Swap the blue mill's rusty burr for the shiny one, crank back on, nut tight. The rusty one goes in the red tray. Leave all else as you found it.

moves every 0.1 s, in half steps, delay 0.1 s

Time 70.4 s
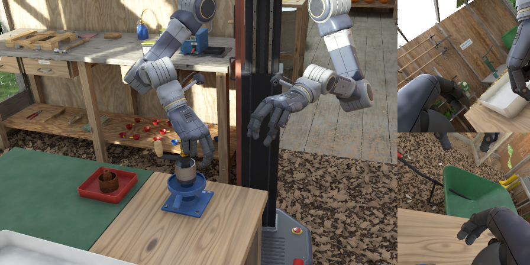C528 R491637472500600500563500422052t519510624i524577625m507578625r490540565l478540558e448611559 L532619462454576455555564553052t515487625i524419626m507419625r490460566l478461559e620632547

R457500522499494502500t494503500r500500501
R471500538500492500500t495500501l500499501
R487502548500492500500t496497501
R508502548500494500500t498495501e496514530
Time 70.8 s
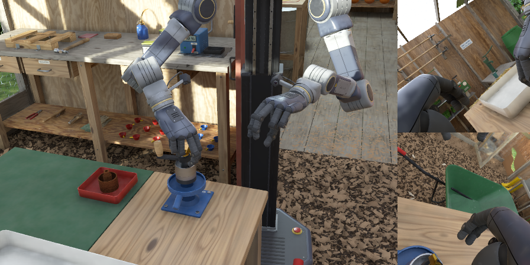C528 R484637475500600500567500426043t514520624i524577625m506578625r490540566l479539559e446611563 L532619462454577455555564553052t515487625i524419626m507419625r490460566l478461559e620632547

R527500540500494500500t500495500e499510520
R539500525500494500500t502495500
R546498508500494500500t504497500
R544498489500494500500t505499500
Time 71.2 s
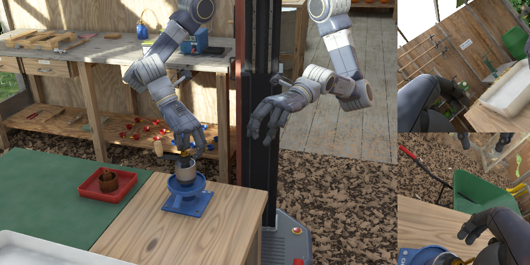C528 R488637482500600500570500429048t510514624i524577625m506578625r490540566l478539560e446614567 L531619462454577455555564553052t515487625i524419626m507419625r490460566l478461559e620632547

R536498472500494500500t506502500
R518500461501494498500t505504500
R500498459500494500500t503506500
R480498466498494499500t500507500
